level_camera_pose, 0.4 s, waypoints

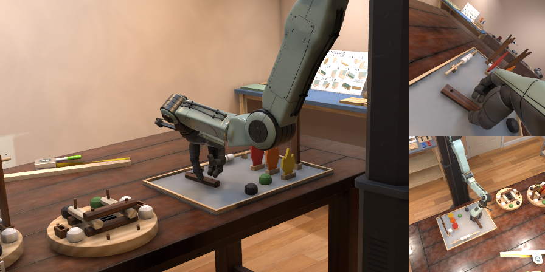R -19 551 1688, 0 100 0, 75 0 67, 31, tips 19 31 149, 31 82 150, 8 81 150, -13 48 80. Base. Camera 1504, -1 25 97, 100 5 0
R495638672500600500575500567031t500500500i500500500m500500500r500500500 B500500500

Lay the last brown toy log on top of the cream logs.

R495642672500600500574500567031m500501500
